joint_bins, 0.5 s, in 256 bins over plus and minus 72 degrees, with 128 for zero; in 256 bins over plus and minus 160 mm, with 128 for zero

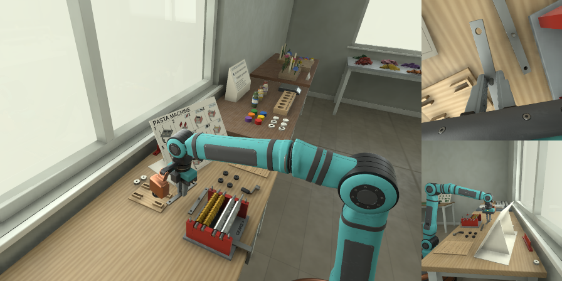R joints 3 7 96 0 77 -80, 727 -33 60, 0 0 -100, -97 23 0, 15. Base. Camera 358 576 740, 34 -78 -53, -90 -43 6

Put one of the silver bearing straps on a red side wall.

140 121 130 128 133 172 0 128 128 128
